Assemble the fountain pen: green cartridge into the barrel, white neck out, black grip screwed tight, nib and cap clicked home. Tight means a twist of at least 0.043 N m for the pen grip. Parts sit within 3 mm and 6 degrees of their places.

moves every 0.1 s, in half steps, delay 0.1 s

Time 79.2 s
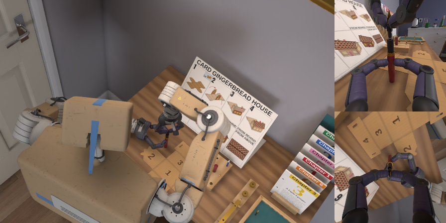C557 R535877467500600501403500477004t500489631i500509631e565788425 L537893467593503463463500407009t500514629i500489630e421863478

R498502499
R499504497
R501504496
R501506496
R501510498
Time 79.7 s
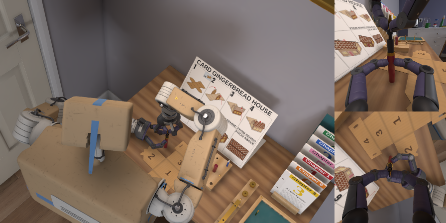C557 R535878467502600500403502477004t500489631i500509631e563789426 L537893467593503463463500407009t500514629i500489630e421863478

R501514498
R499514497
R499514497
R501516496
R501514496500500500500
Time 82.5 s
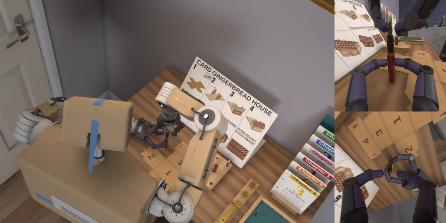C557 R535879467502600500403503477027t500478630i500521630e563789426 L537893467593503463463500407009t500514629i500489630e421863478

R501448498e487456487
R516454487500504500500e506462480
R546474471500510500500
R570496458499516502500
R582506452499520502500
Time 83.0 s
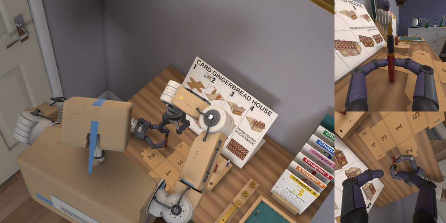C557 R541870463502600501402503482027t500478630i500521630e566781421 L537893467593503463463500407009t500514629i500489630e421863478

R584508448499520502500
R586508445499520502500
R586510445500520500500
R587510448500520500500e560506441
R584508448499520502500
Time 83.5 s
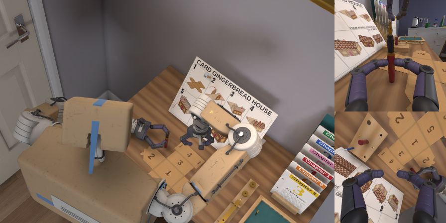C557 R565873449501600501400501502027t500478630i500521630e588783407 L537893467593503463463500407009t500514629i500489630e421863478

R583508450499520502500
R576520453500520500500
R557538464500514500500
R536556476498508499500
R514568490
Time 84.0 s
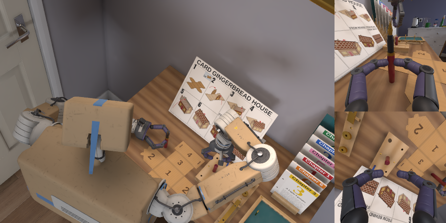C557 R585880438499600500402499518027t500478630i500521630e601788391 L537893467593503463463500407009t500514629i500489630e421863478

R502570497501502498500
R497558501
R496540499
R497530498
R498518499
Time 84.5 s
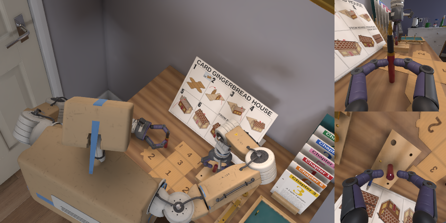C557 R586896437500600500402500519027t500478630i500521630e602799393 L537893467593503463463500407009t500514629i500489630e421863478

R498506499
hold
hold
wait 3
R497496501
hold
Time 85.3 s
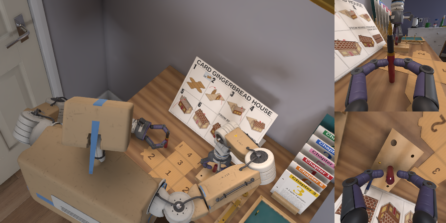C557 R586898437500600500402500519027t500478630i500521630e603800394 L537893467593503463463500407009t500514629i500489630e421863478

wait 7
Rt500507500i500495500
hold
hold
Ri500495500
Rt500501500i500495500
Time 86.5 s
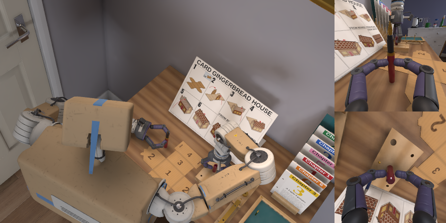C557 R586898437500600500402500519016t500484630i500517630e603800394 L537893467593503463463500407009t500514629i500489630e421863478

Rt500497500
Rt500500499i500497498
Rt500507495i500489493
Rt500514492i500483488
Rt500514492i500481488
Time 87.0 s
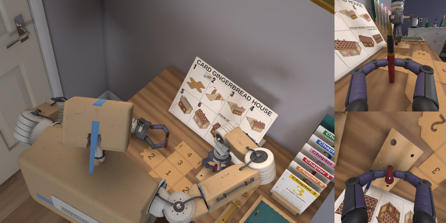C557 R586898437500600500402500519012t500484629i500513629e603800394 L537893467593503463463500407009t500514629i500489630e421863478

Rt500514492i500480488
hold
Rt500514492i500479487
hold
hold
hold
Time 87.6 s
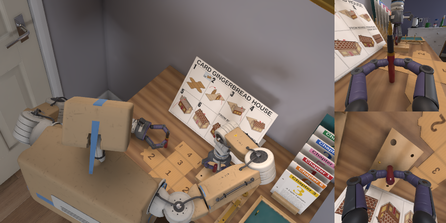C557 R586898437500600500402500519010t500486629i500513630e603800394 L537893467593503463463500407009t500514629i500489630e421863478

R497492501
R497478498
R497460498
R498438499
R498418499
R498400499
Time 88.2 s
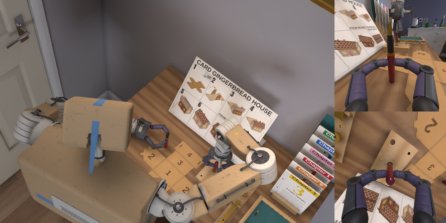C557 R586890437500600501402500519010t500486629i500513630e603796392 L537893467593503463463500407009t500514629i500489630e421863478

R493394503e480432491
R480398508e467426502
R459420521e461444522
R430458539e455470552
R411488553e450488573
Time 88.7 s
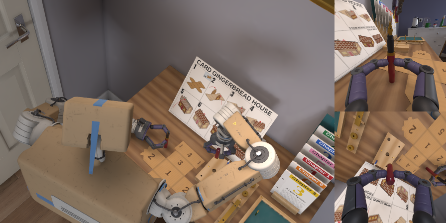C557 R581865440500600501402500519010t500486629i500513630e597779390 L537893467593503463463500407009t500514629i500489630e421863478

R407498555499500502500e446498575
R405500554e441502571
R404500551e436504568
R403500552e430506566
R406500552e426510561
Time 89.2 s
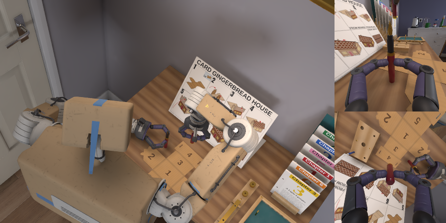C557 R556864455500600500402500519010t500486629i500513630e581778409 L537893467593503463463500407009t500514629i500489630e421863478

R414500548e428512552
R432502538502500501500e441510537
R454510524e459512525
R479522510
R494528501
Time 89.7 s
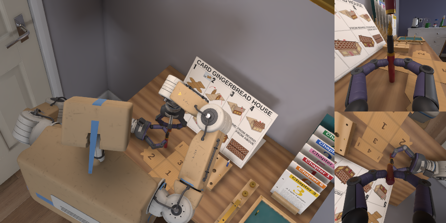C557 R535866466499600499402500519010t500486629i500513630e563780422 L537893467593503463463500407009t500514629i500489630e421863478

R499526497
R501520496502500501500
hold
hold
hold
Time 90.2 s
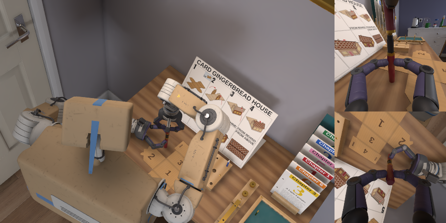C557 R535872467499600500402499519010t500486629i500513630e564784423 L537893467593503463463500407009t500514629i500489630e421863478

hold
R501498498
hold
R502500497
hold
hold
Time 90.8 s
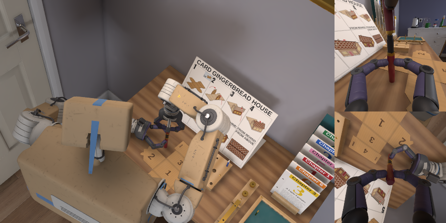C557 R535872467499600500402499519010t500486629i500513630e564784423 L537893467593503463463500407009t500514629i500489630e421863478

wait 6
R499502497507500500500
R498506496512500501500
R498506496509500501500
R499506497
R501506498
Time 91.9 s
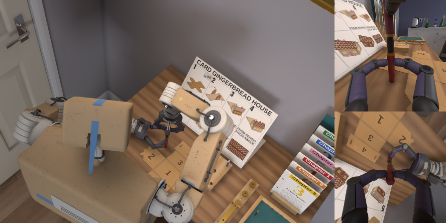C557 R535873467498600506402497519010t500486629i500513630e567785422 L537893467593503463463500407009t500514629i500489630e421863478

R499504497
R499502497
R499502497
R499502497
R499502497
